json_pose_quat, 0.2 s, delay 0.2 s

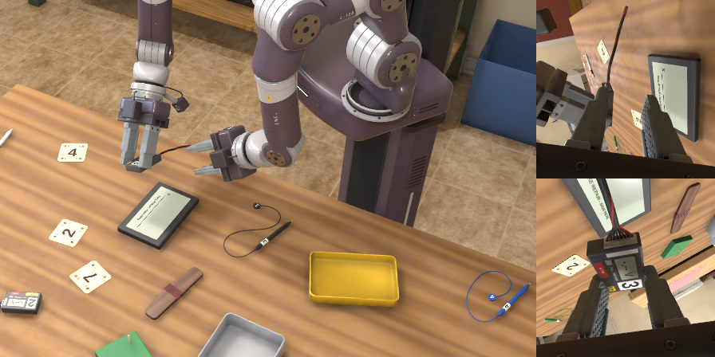R 479 -4 136, 45 57 -69, -50 80 33, 39. L 367 52 143, 46 -69 -56, -1 63 -78, 36. Base. Camera 767 1068 1190, -34 -62 -71, -89 46 3
{"right": {"position": [0.479, -0.004, 0.136], "rotation": [0.306, -0.192, 0.898, 0.251], "gripper": 0.039}, "left": {"position": [0.367, 0.052, 0.143], "rotation": [0.210, -0.108, 0.877, -0.418], "gripper": 0.036}, "base": [0.000, 0.000, 0.000]}

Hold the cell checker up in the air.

{"right": {"position": [0.459, 0.021, 0.162], "rotation": [0.310, -0.163, 0.880, 0.321], "gripper": 0.000}, "left": {"position": [0.379, 0.027, 0.153], "rotation": [0.221, -0.117, 0.850, -0.465]}}
